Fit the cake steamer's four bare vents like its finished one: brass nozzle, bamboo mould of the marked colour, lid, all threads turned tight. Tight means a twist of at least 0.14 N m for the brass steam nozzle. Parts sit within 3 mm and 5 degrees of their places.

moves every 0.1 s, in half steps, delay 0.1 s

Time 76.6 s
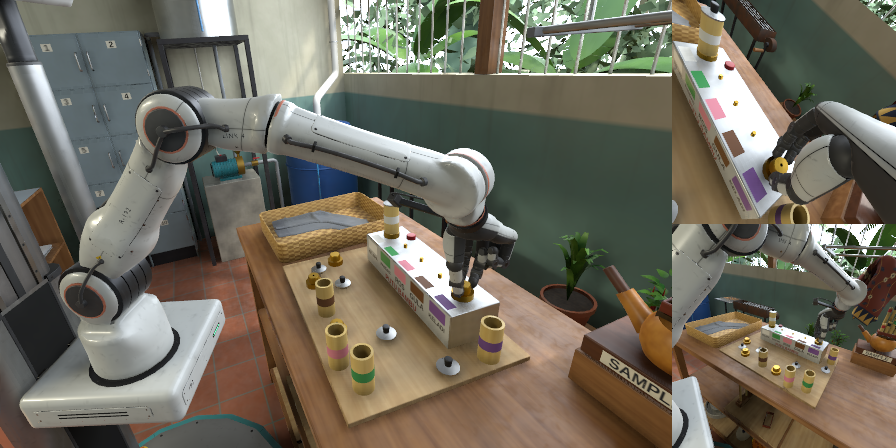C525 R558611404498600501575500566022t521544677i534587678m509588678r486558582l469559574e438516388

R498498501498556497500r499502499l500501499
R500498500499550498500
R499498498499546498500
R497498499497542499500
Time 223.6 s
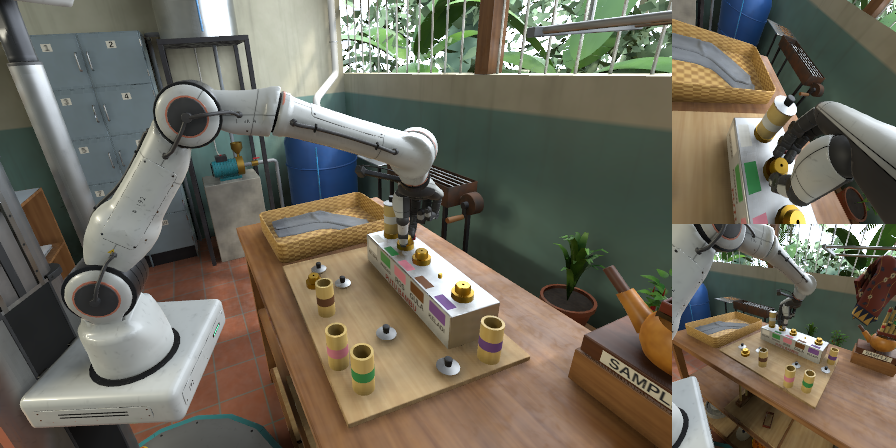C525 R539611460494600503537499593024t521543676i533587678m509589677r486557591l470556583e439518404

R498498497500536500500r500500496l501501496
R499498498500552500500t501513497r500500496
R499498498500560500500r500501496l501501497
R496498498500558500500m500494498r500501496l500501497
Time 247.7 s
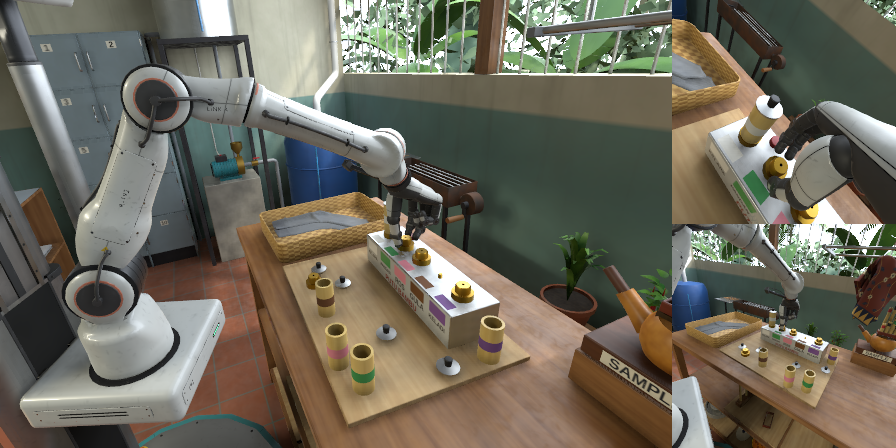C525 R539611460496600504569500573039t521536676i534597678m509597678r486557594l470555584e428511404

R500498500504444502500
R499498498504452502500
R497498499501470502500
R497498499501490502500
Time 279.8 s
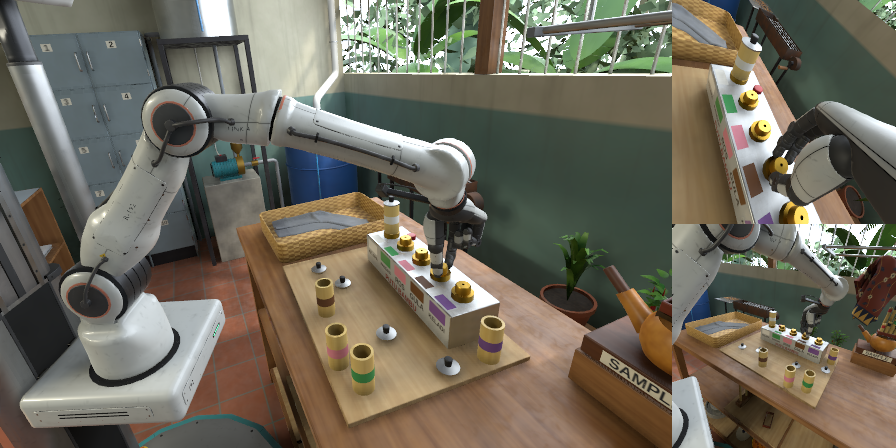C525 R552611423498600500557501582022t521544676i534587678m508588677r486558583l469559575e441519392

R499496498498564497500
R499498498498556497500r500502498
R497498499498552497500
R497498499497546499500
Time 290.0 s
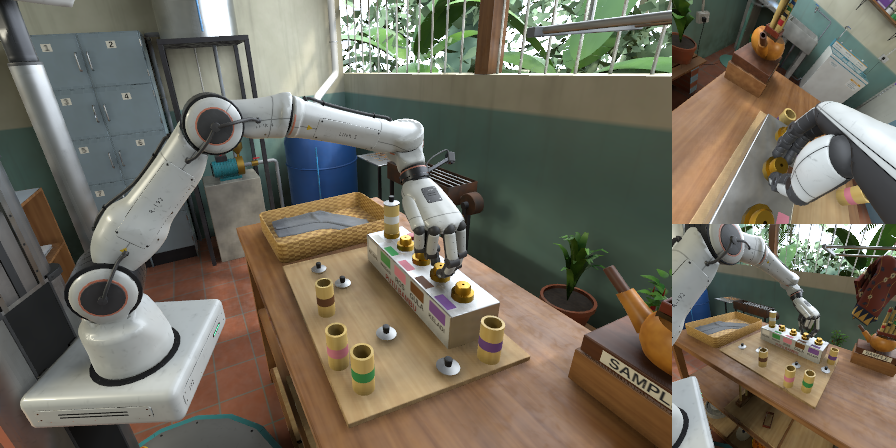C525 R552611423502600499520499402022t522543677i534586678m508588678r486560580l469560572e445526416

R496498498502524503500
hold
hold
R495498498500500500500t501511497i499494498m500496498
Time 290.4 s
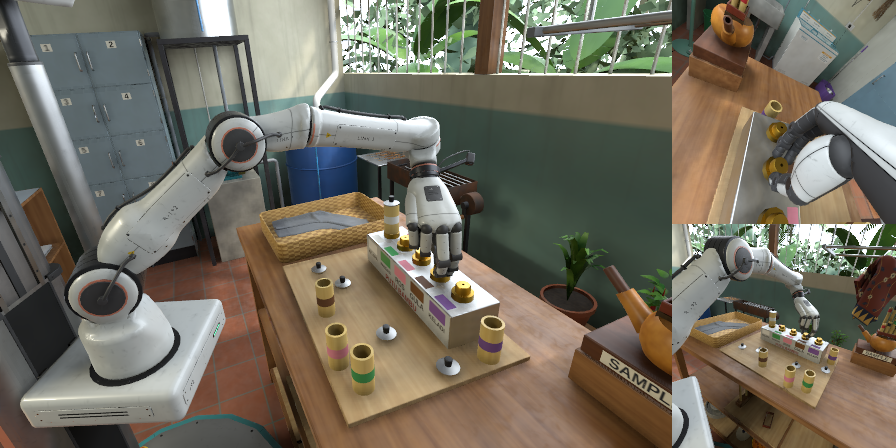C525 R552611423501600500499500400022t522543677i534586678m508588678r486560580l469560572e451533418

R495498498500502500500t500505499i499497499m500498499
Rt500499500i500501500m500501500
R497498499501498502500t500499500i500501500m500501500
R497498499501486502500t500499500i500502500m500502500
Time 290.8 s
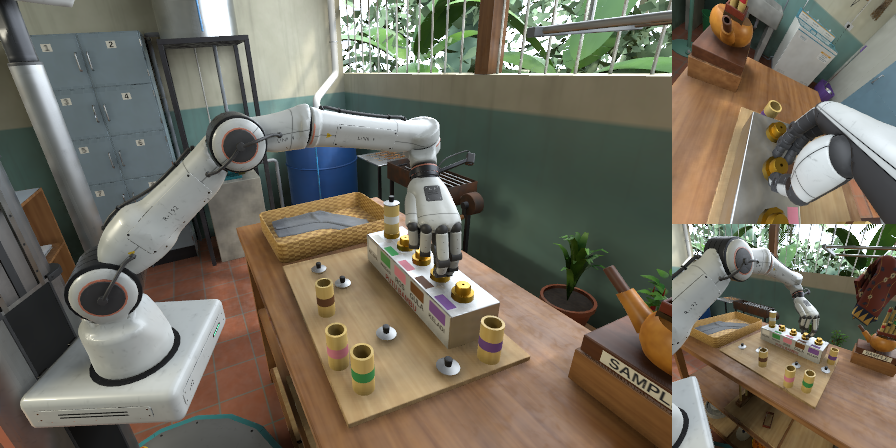C525 R552611423501600499498499400024t522542677i534587678m509588678r486560580l469560572e451533419

R496498498500470500500t500498500i500502500m500502500
R496498498500448500500t500496500i500505500m500505500r500500501l500500501
R497498499502430499500t499493500i500508500m500507500r500497504l500500504
R497496499502420499500t500495500r500497509l501497507
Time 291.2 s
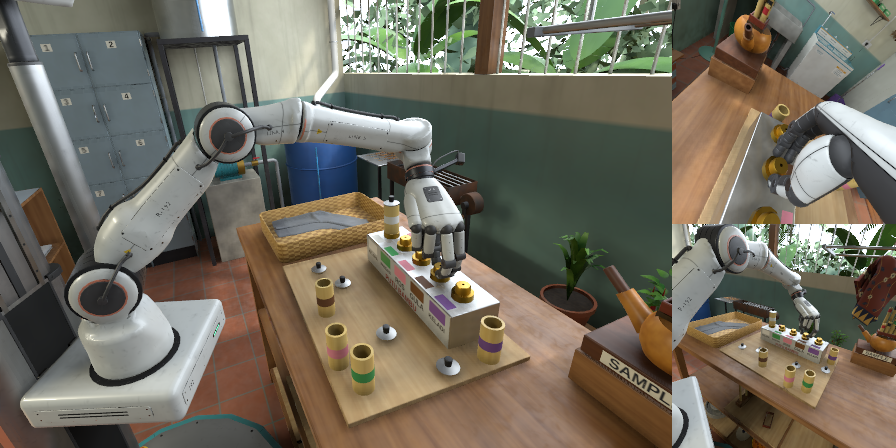C525 R552611423500600499521499402030t522540677i534590678m509591678r486560580l469560573e446527417

R497496499502416499500t500499500r500499506l501496508
R497496499502416499500r500499504l501497506
R496496498501414497500i499500500r500500503l500500502
R496496498502420496500l501500503
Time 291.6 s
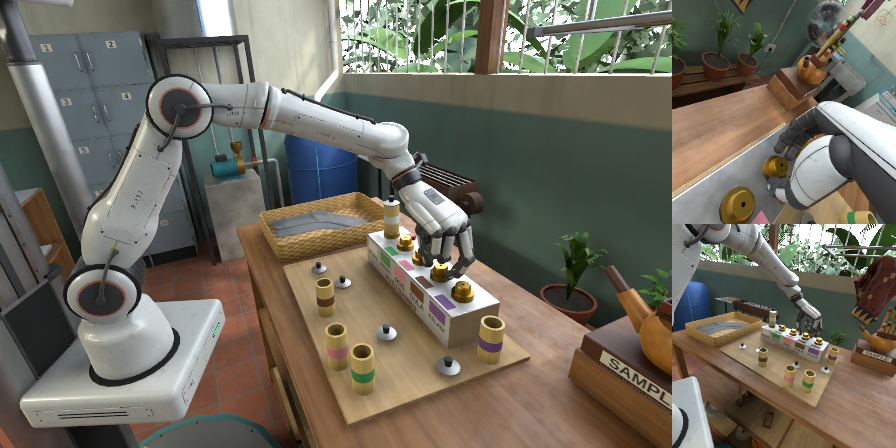C525 R552611423499600500574500433040t522536677i534597678m509597678r486558588l469556581e432514409

R496496498503434498500r500500503
R496496498503442498500r500500503
R498496497503450498500r500500503
R500496496502456499500l500500501
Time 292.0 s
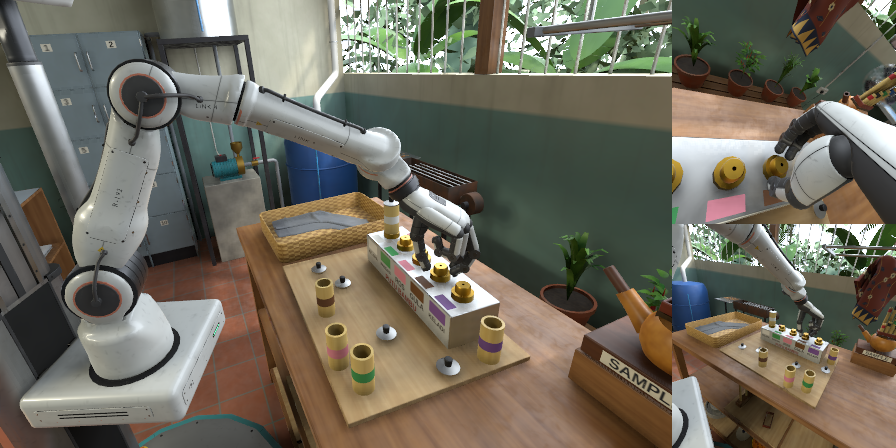C525 R552611423499600500598501480039t522536677i533597678m509597678r486557591l470556584e425509402

R498496497502460499500
R499496498502460499500
R498498497502462499500
R499498498502462499500
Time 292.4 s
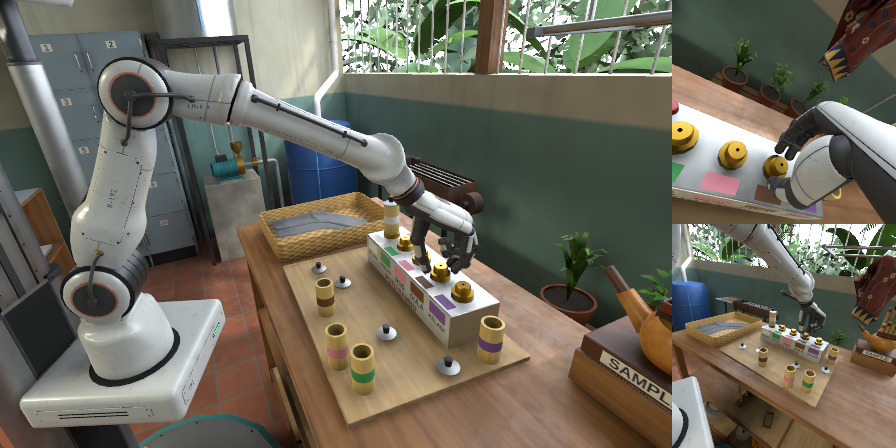C525 R552611423500600499599500513039t522536677i533597678m509597678r486557593l470556585e424508399

R499498498504462500500
R499496498504458500500
R499496498503454501500
R499498498502452499500
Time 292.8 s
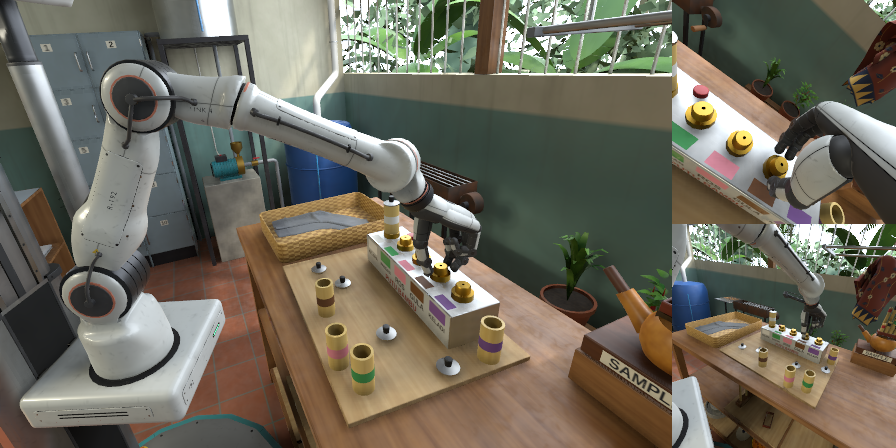C525 R552611423500600500591500541039t522536677i533597678m509597678r486557593l470556585e427510396

R500498500502444499500
R501498497503436501500
R501498497504430502500
R499498498504422502500
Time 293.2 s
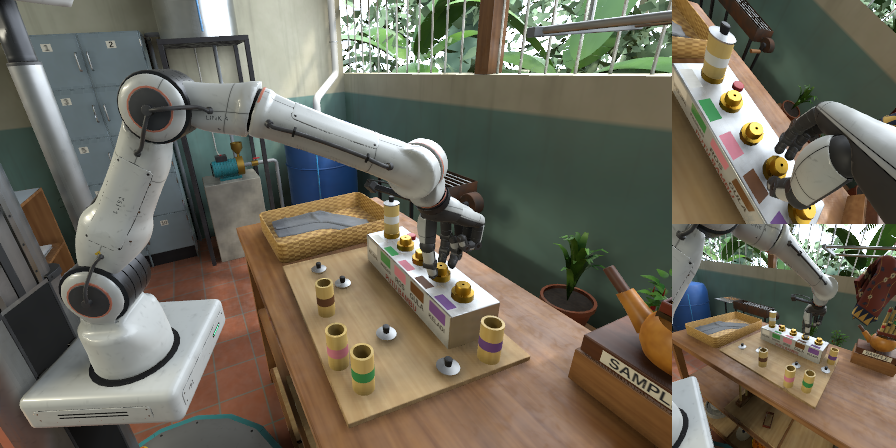C525 R552611423500600499566500575039t522536677i533597678m509597678r486557593l470556585e435514393

R499498498501418502500
R499500498501422502500
R497500499502432503500
R497500499502450503500
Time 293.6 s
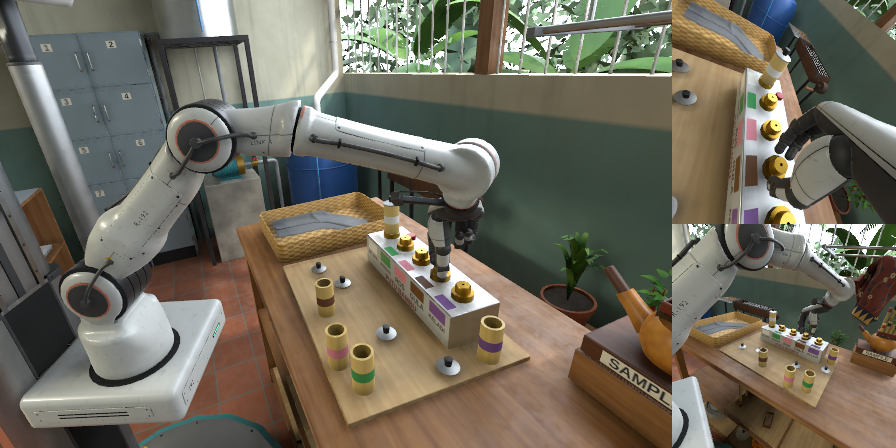C525 R552611422501600499512500599039t522536677i533597678m509597678r486557593l470556585e451527391

R498498501502466503500
R498498501501484502500
hold
hold
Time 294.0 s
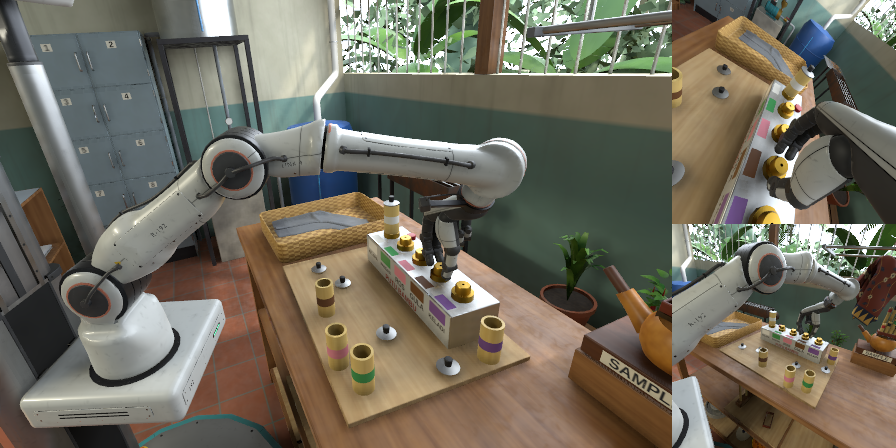C525 R552611422500600500485500599039t522536677i533597678m509597678r486557593l470556585e459537392

Rt500504500i500495500m500496500
Rt500506500i500494500m500495500
R498498501i500494500m500495500
Rt500505500i500494500m500495500
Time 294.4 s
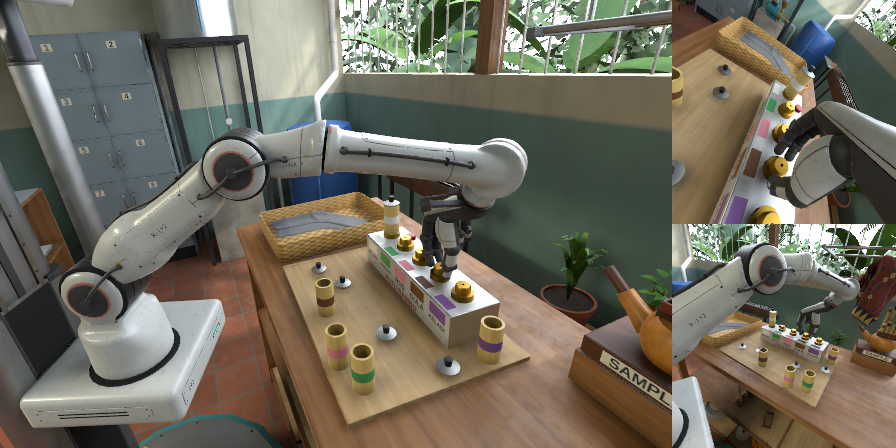C525 R552611422500600500485500599032t522540677i533593678m509594678r486557593l470556585e459537392

R499498498500502500500t499501500i500494500m500495500
Rt499500500i500494500m500495500
R497498499500502500500i500499500m500498500
Rt500507498i500496498m500498498r500500499l501500499
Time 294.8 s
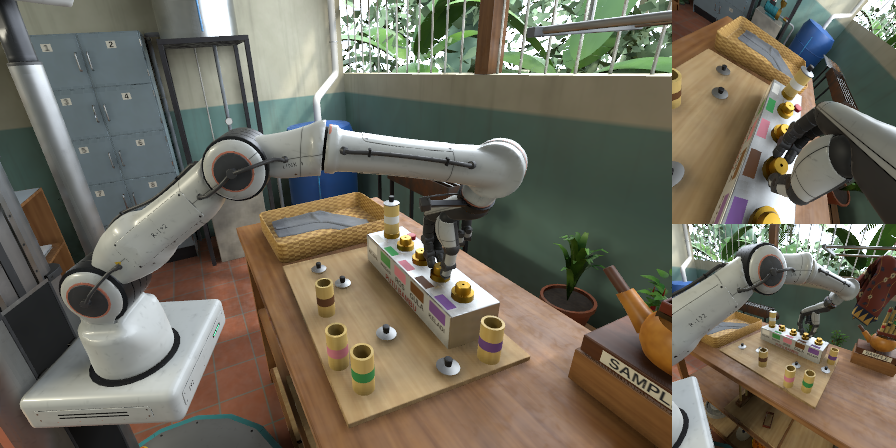C525 R552611423499600500486500599025t522541677i534588679m509589678r486557593l470556585e459537392

Rt501514497i499494498m500496498r500500496l501500496
R499498498500504500500t502518495i499492497m500494497
R499498498500516500500r500500496l501501496
R497498499500530500500i498491498m500493498r500500496l501501496
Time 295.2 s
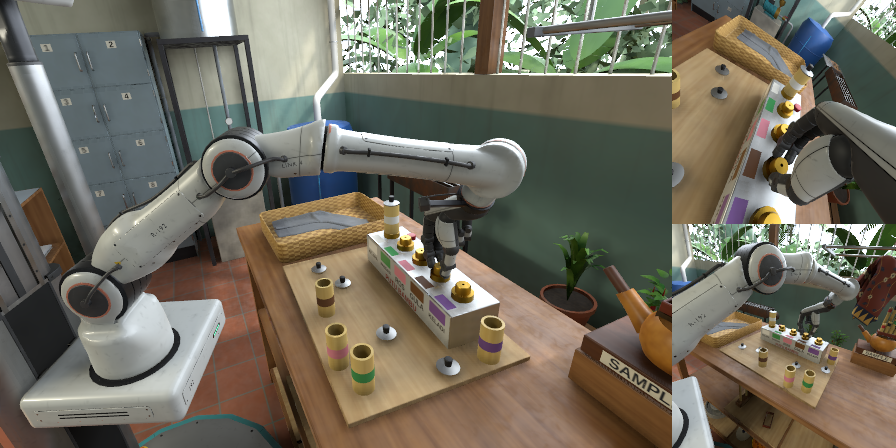C525 R552611423499600500488500599023t521543677i534587678m509588678r486557590l470556582e459536392

R497496499500548500500t501513497i498492498m500494498r499500496
R497496499500566500500t502514497i498491498r499501496l500501497
R497496499499578498500t502515496i499491497m500493497r500501496l500501497
R497496499499582498500t502516496r500501496l500501497
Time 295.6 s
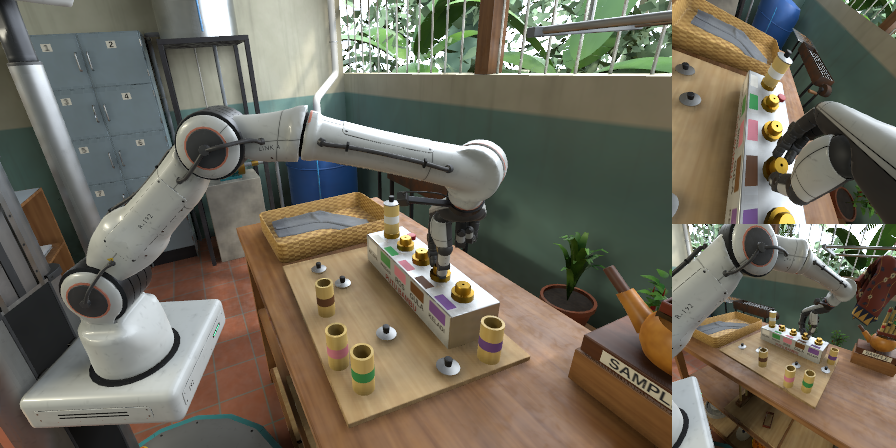C525 R552611423498600500531500595023t521543677i534587679m509588678r486558585l470558577e445522392

R497496499500576496500r500501496l500501497
R497496499500570496500
R497496499499564498500r499502498l500501498
R498496501499556498500
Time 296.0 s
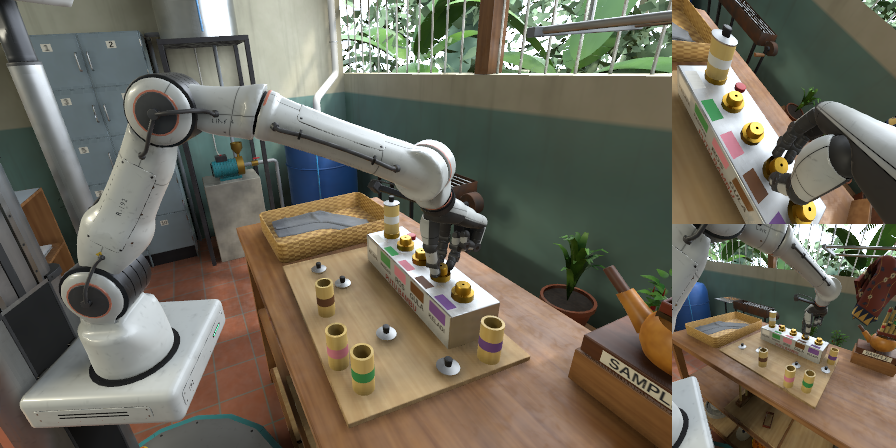C525 R552611423498600501573500568022t521544677i535587678m509588678r486558581l469559574e434514393

R497496499498550497500
R497496499497544499500t503516496r500502499
R498496501497542499500
R498496501497540499500
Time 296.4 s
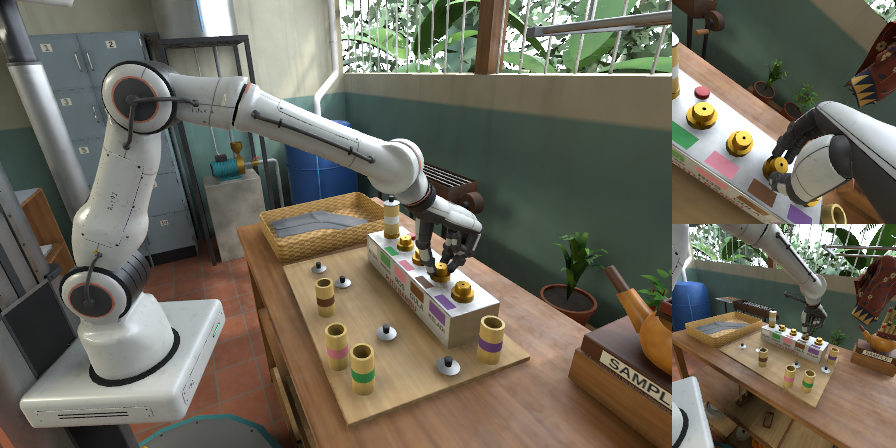C525 R552611423499600502594501535022t521544677i535587678m509588678r486560580l469559573e427510396

R498496501499538498500
R498496501499538498500
R498496501497540499500
R498496501498542501500
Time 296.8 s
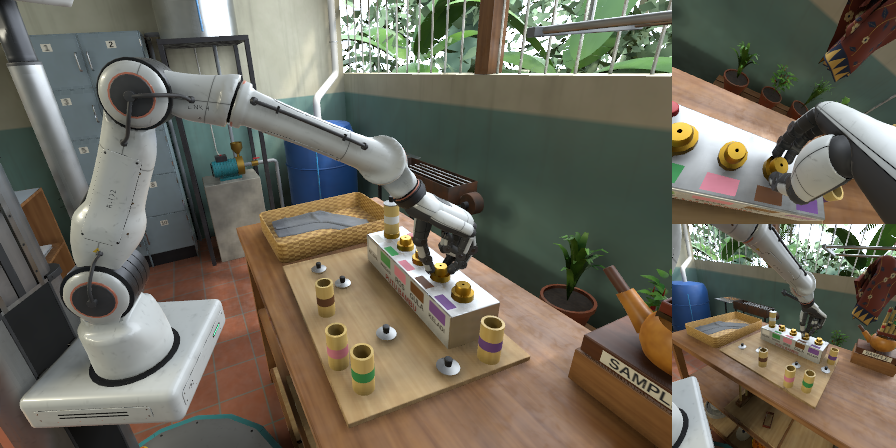C525 R552611423500600502600500506022t521544677i535587678m509588678r486561579l469559573e424508399

R498496501498548501500
R498496501497554499500
R498496501497560499500
R500496500498572501500t504515496i498490497m499493498
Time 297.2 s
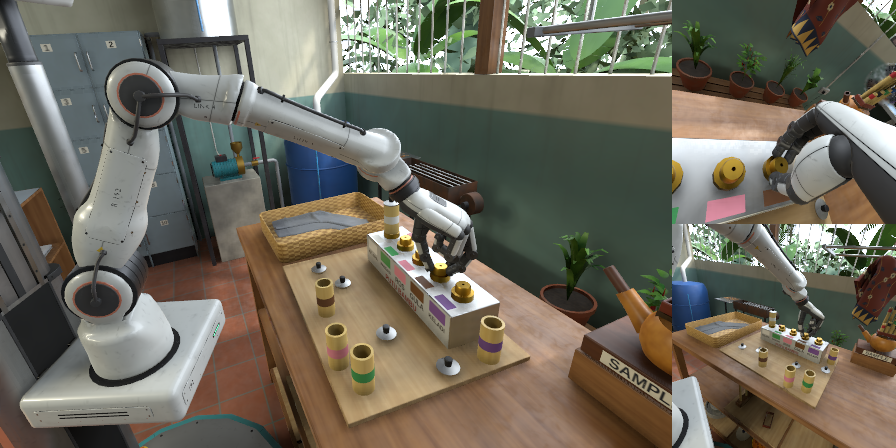C525 R552611423500600502595500470022t521544677i535587678m509588678r486561579l469559573e425509402

R500496500498582501500
R498496501498586501500
R498496501498586501500
R500496500498584501500
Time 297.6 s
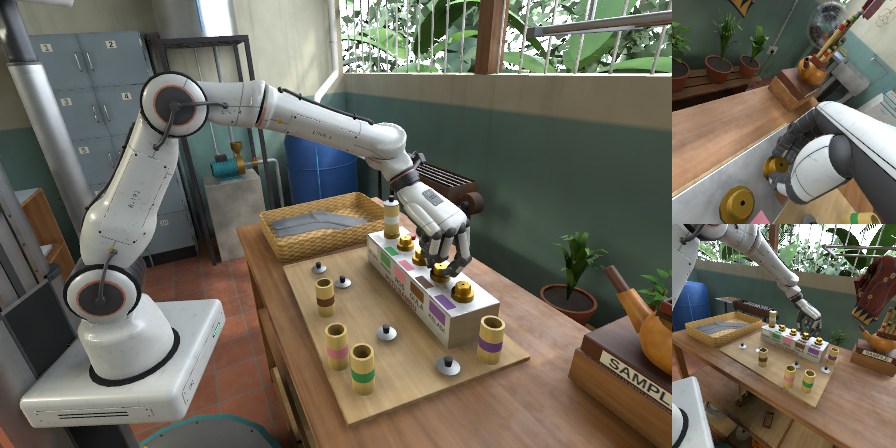C525 R552611423501600502563500422022t522544677i535587678m508588678r486561579l469559573e434515410

R500496500499580503500
R498496501499564503500
R498496501499548503500
R497496499501528502500
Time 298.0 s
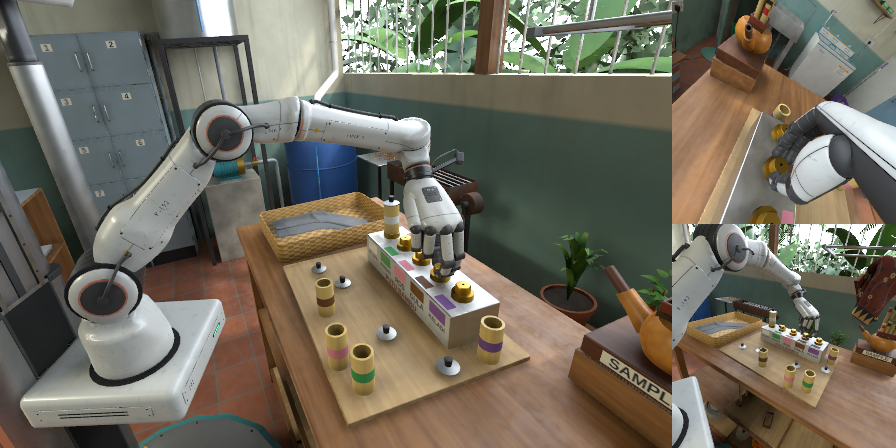C525 R552611423502600500510500400022t522544677i535587678m508588678r486561579l469559573e448529417

hold
Rm500494498
Rt503513496i497491497m500495498
Ri498492497
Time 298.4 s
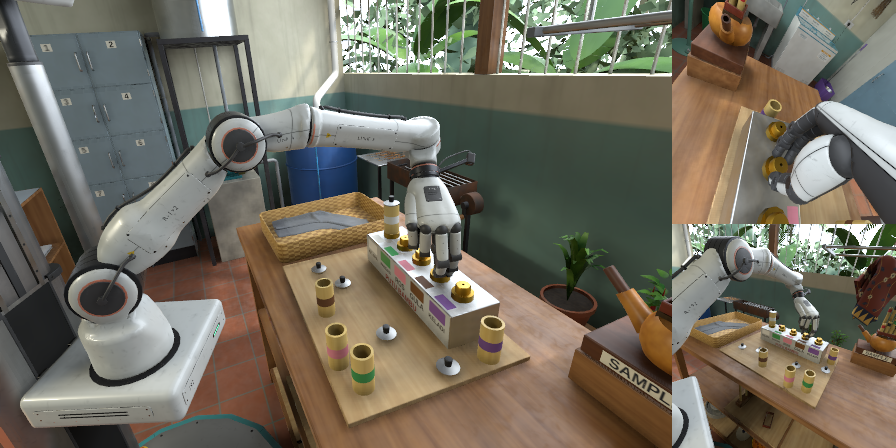C525 R552611423501600500498500400022t522544677i535587678m508588678r486561579l469559573e451533418

Rt501506499i499496499m500498499
Rt499500500i501500500m500501500
R497496499500502500500t499499500i500501500
Rt499498500i500501500m500502500
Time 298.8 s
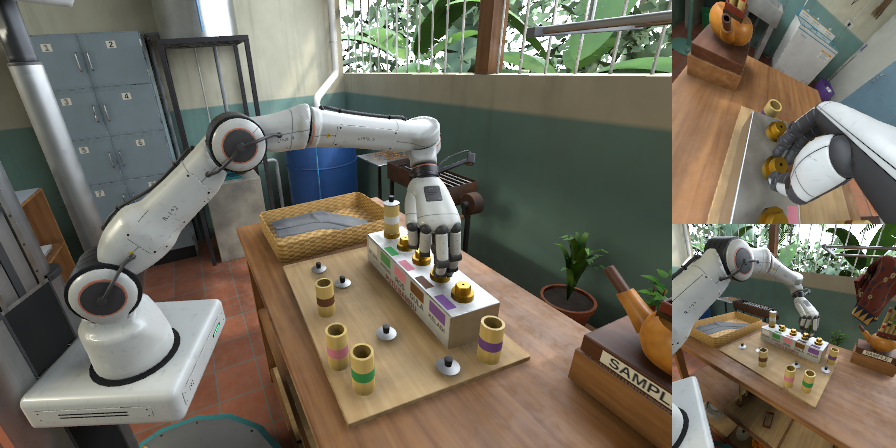C525 R552611423501600500498500400024t523543677i535588679m508588678r486561579l469559573e451533418

R499498498500490500500t500498500i500501500m500502500
R499498498500474500500t500496500i500503500m500504500
R498498497500454500500t500494500i499509499m500508500r500498506l501497504
R496498498502436499500t499495500i499507500m500506500r500498505l500498504
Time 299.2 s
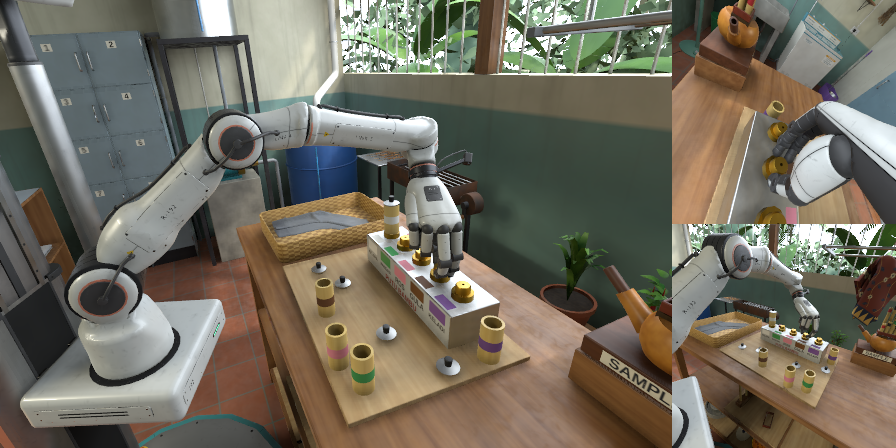C525 R552611423501600500506500400029t522541677i535590679m508591678r486561579l469559573e449531418

R496496498502424499500i499504500m500503500r500497509l501497508
R496496498501418497500r500499506l500499505
R499498498501414497500r500500505l501500503
R498496497502412499500r500500503l501500502
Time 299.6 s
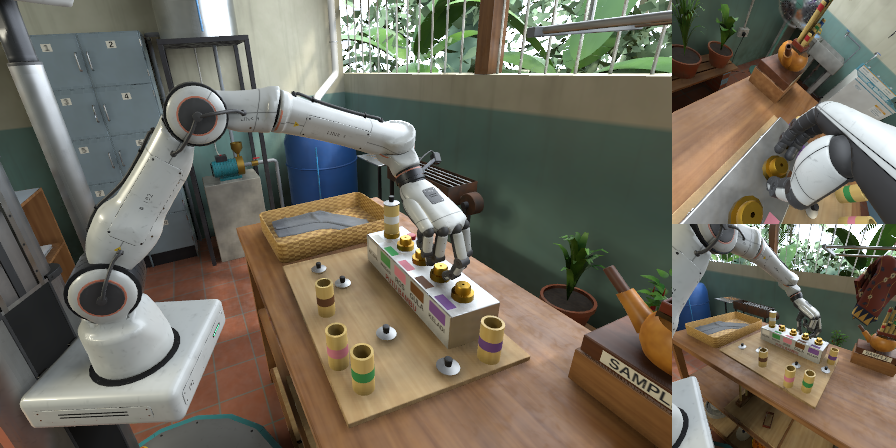C525 R552611423500600500557500418040t522536677i534597679m508597678r486558588l469556580e436517412

R496496498502416499500t500501500r500500503l501500502
R496496498502430496500l500500502
R498498497502440496500r500499502l500500502
R498496497502446499500r500499502l500500502
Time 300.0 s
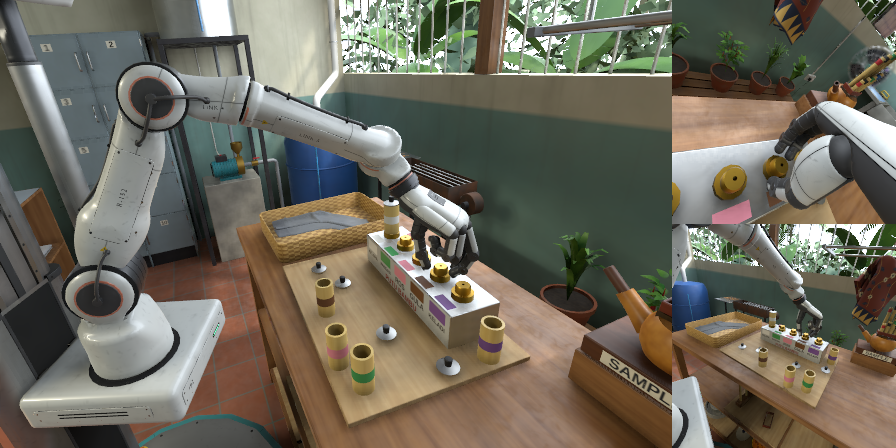C525 R552611423499600500594501466039t522536677i534597679m508597678r486558592l470556582e426510404

R498496497502452499500
R498496497503458498500
R497498495503460498500
R500498496502462499500
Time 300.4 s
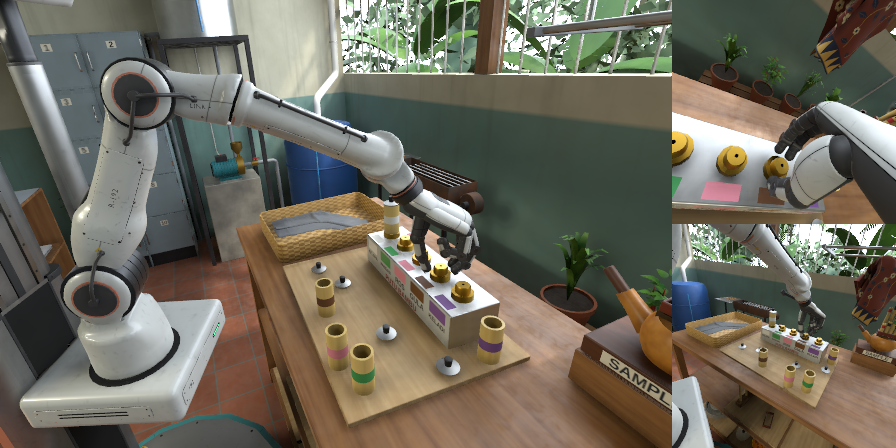C525 R552611423499600500600501503039t522537677i534597679m508597678r486557594l469556584e424508399

R498498497502462499500
R498498497503460501500
R499498498503458501500
R499498498503454501500
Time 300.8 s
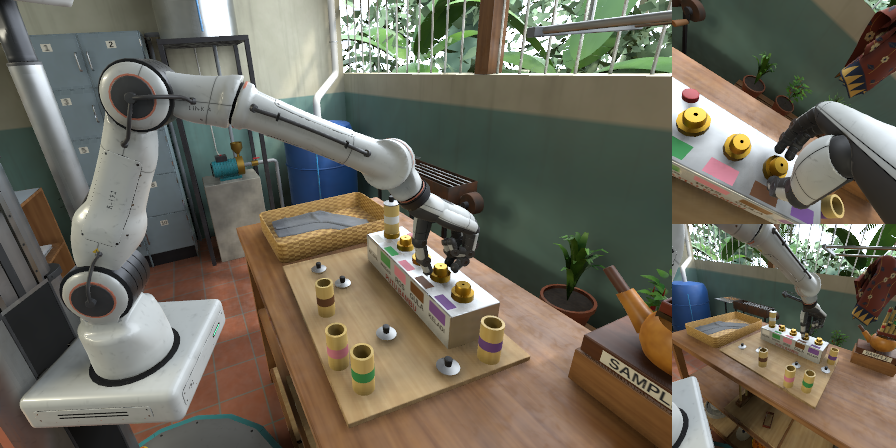C525 R552611423500600500595500532039t522537677i534597679m508597678r486557594l469556584e426509397

R499500498503450501500
R499498498503444501500
R499498498503438501500
R499498498503430501500
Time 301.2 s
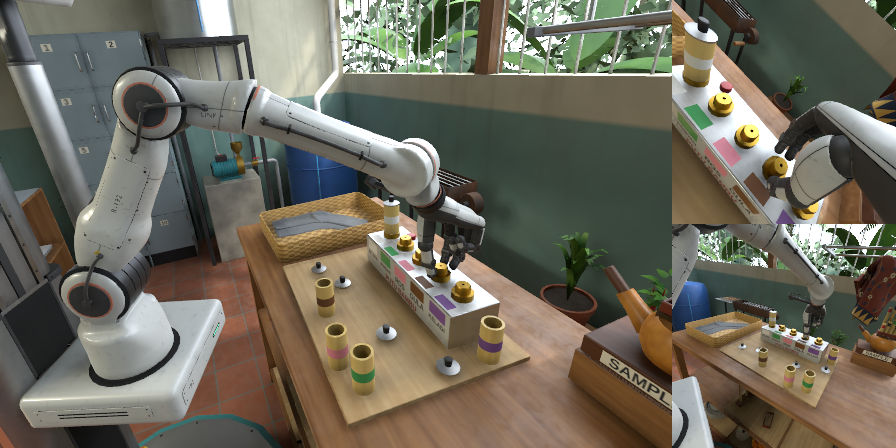C525 R552611423499600500576501565039t522537677i534597679m508597678r486557594l469556584e433513394

R499500498503422501500
R499500498501418502500
R498500497501420502500
R498500497502430503500
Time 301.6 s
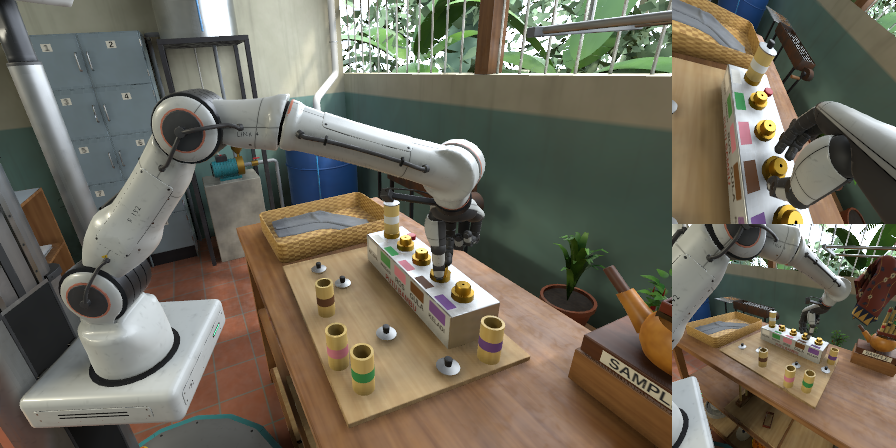C525 R552611423501600499528501596039t522537677i534597679m508597678r486557594l469556584e447523392

R497500499500446504500
R498500501500464504500
hold
hold
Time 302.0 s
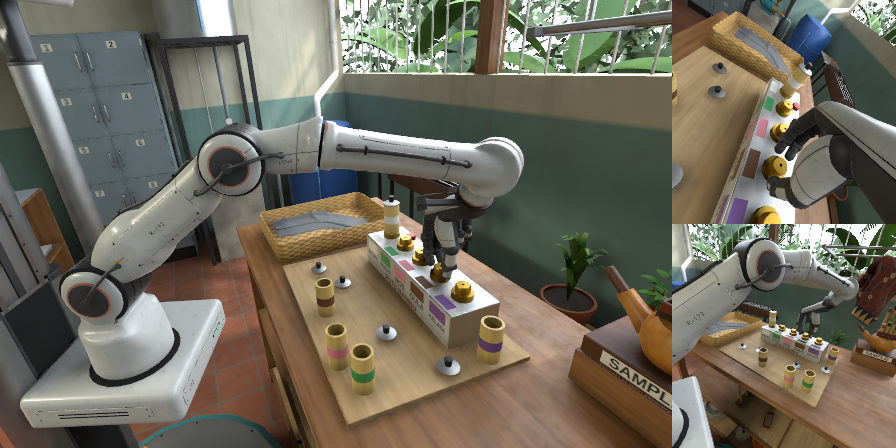C525 R552611423500600500486500599039t522537677i534597679m508597678r486557594l469556584e459536392

R496500498501500502500
hold
R497498499
Rt500504500i500495500m501496500
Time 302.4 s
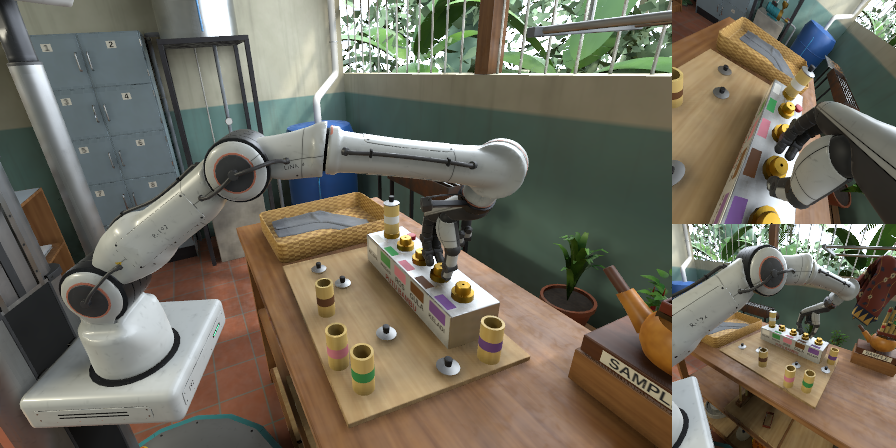C525 R552611422499600500485500599039t522537677i534597679m508597678r486557594l469556584e460538392

Rt500506500i500493500m501494500
R499498498i500493500
Rt499505500i500493500m500494500
R499498498500502500500t499500500i500493500m500494500
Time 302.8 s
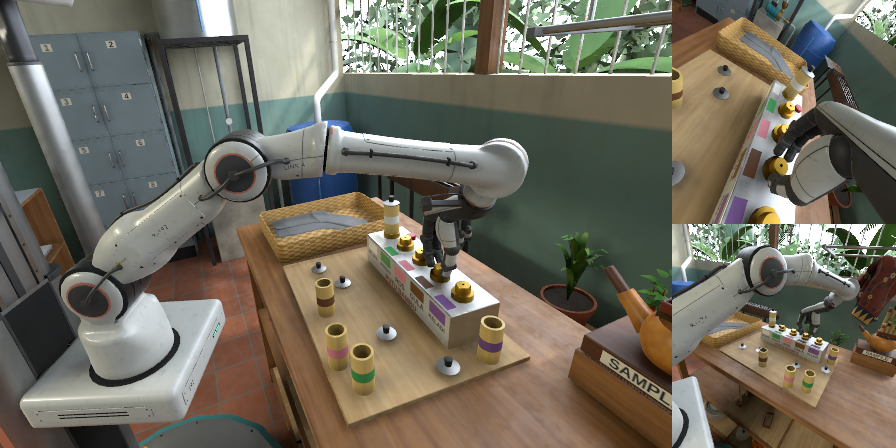C525 R552611423499600500485500599029t522541677i534591679m509592678r486557594l469556584e460538392

Ri500493499m500494499
Rt500506499i499496499m500498499
Rt501515496i499494497m499495497r500500497l501500497
R498498497499502498500t502523493i498491496m499492496r500500496l501501496
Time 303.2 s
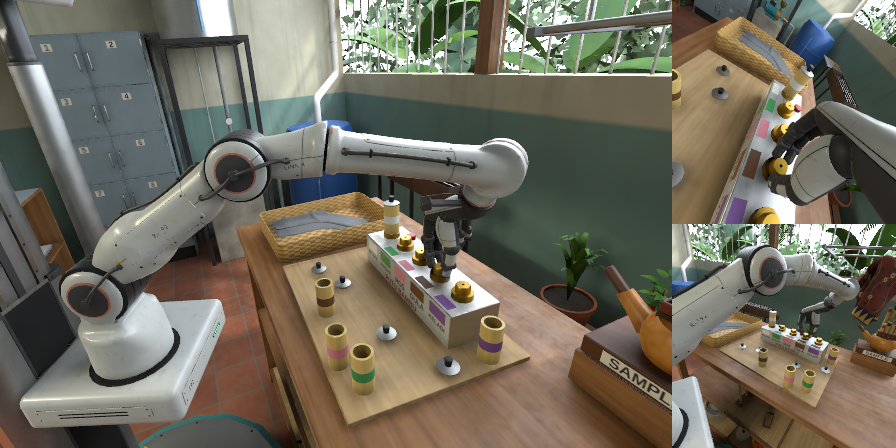C525 R552611423499600500486500599025t522541677i534586679m509587678r486557594l469556584e460538392

Rt502524493i498489496m499491496r500500496
R497496499500502500500t502522493i498488496m499490496r500500496l501501496
Rr500500496
R498496501500504500500r500500496l501501497
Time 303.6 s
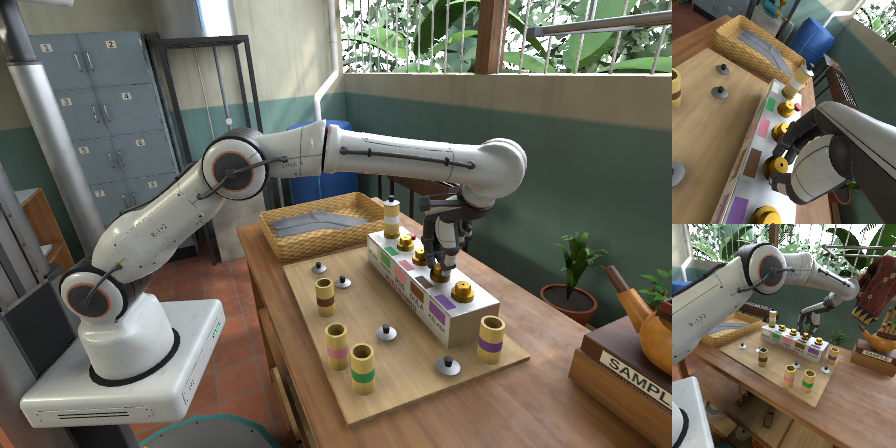C525 R552611422499600500487500599022t522544677i534587678m509588678r486557589l470557580e459537392

R498496501500516500500r500501496l500501497
R497496499500530500500
R497496499499548498500r499501496l500501497
R497496499499564498500
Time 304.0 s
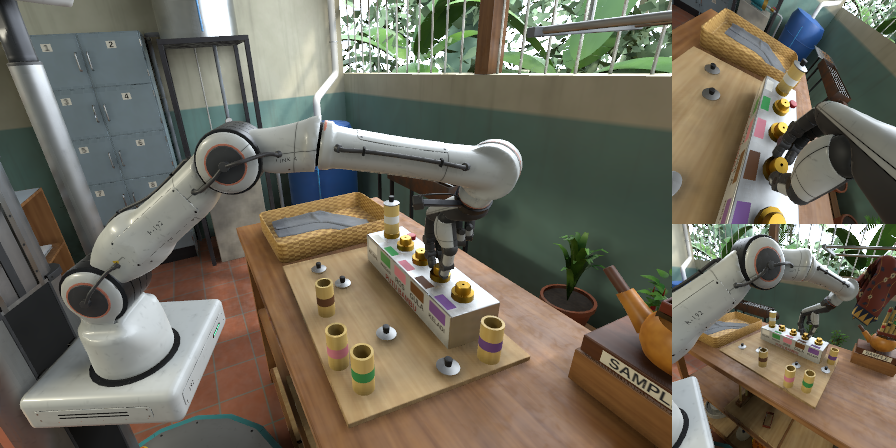C525 R552611422498600500499500600022t522544676i534587678m508587678r486558584l470558576e456533391

R497496499501576497500r499501497l500501497
R497496499500582496500
R498496501498578497500m500491497r500502498
R498496501498572497500
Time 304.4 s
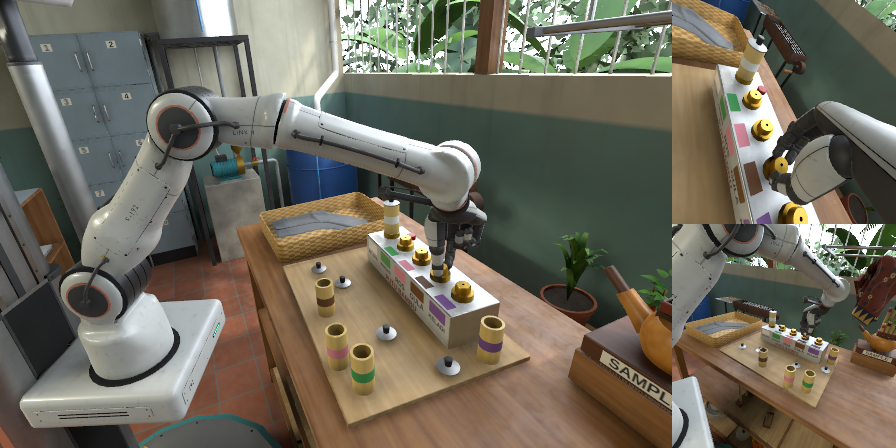C525 R552611423498600500552501586022t522544676i534587678m508587677r486558581l469559573e441518392

R497496499498564497500
R497496499499556498500r500502499
R499496498499548498500
R500496500497544499500
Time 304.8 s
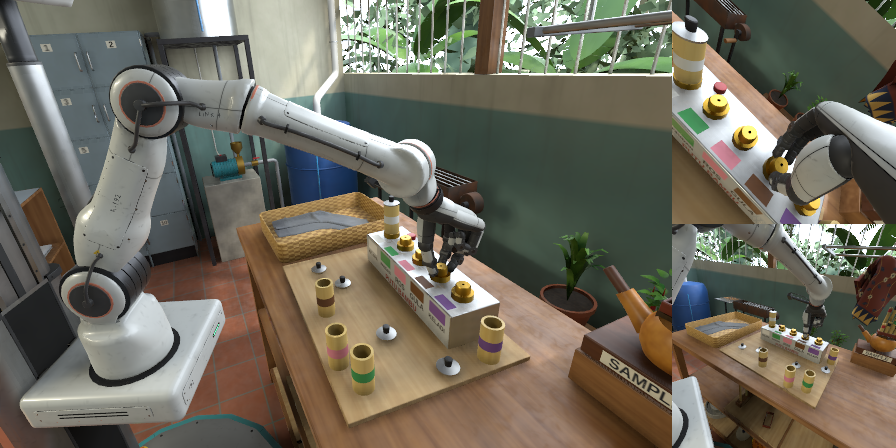C525 R552611423499600501588501547022t522544676i534587678m508587678r486561580l469559572e428510396

R498496501497542499500
R497496499499540498500
R497496499497538499500
R499496498498538501500
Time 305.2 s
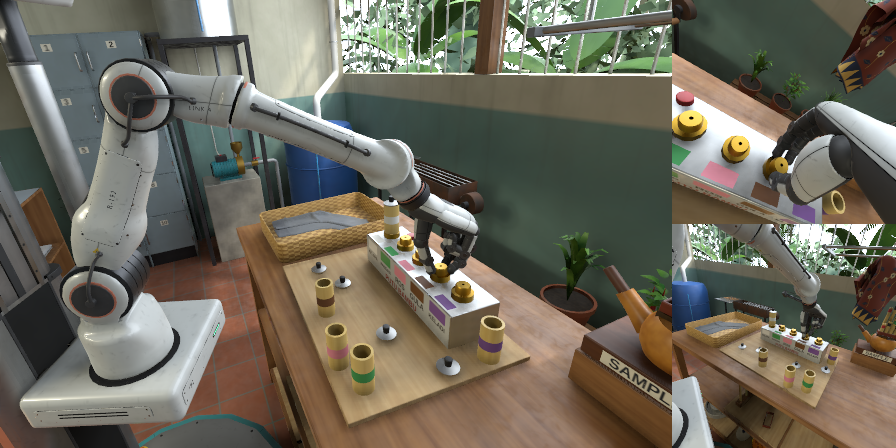C525 R552611423500600501598500520022t522544676i534587678m508587678r486561579l469559572e425509398

R500496500498538501500
R498496501497540499500
R497496499497546499500
R499496498498552501500
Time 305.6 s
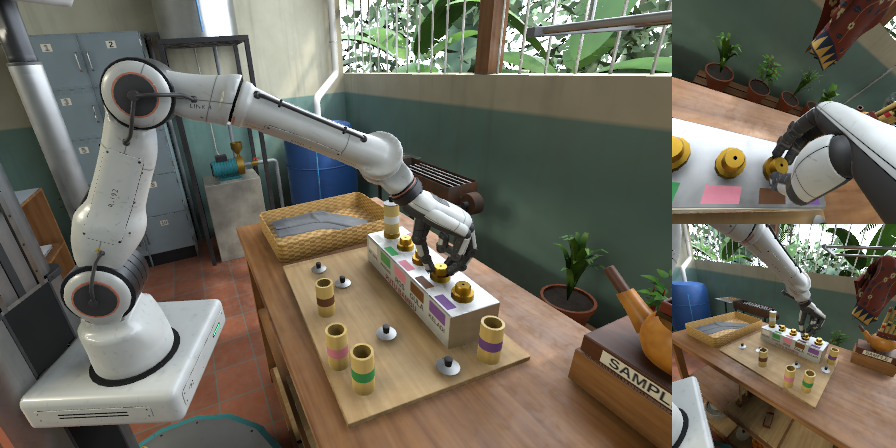C525 R552611423500600501600500490021t521544676i534587678m508587678r486561579l469559572e424508400

R499496498498560501500
R499496498498576501500
R499496498498586501500
R499496498498588501500
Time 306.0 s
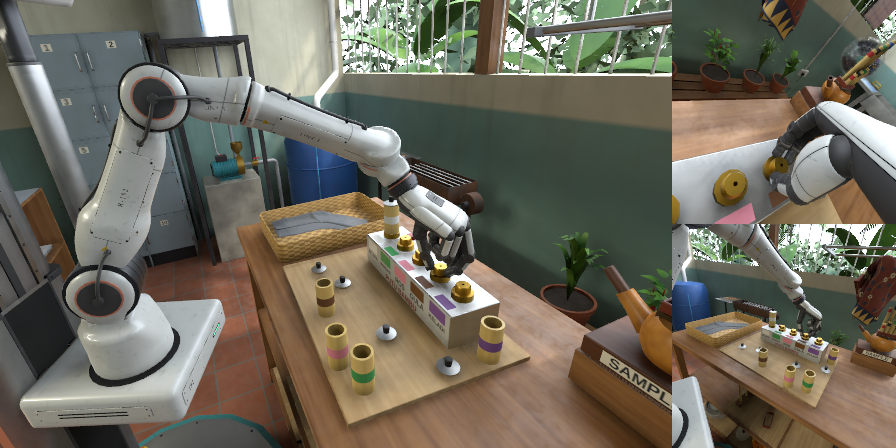C525 R552611423501600501584500446021t520544676i534586678m509588678r486561579l469559572e428511406

R499496498499586503500
R496496498499584503500t508522494m500489496
R496496498500576504500
R496496498500558504500t513522494i497490497m500489495
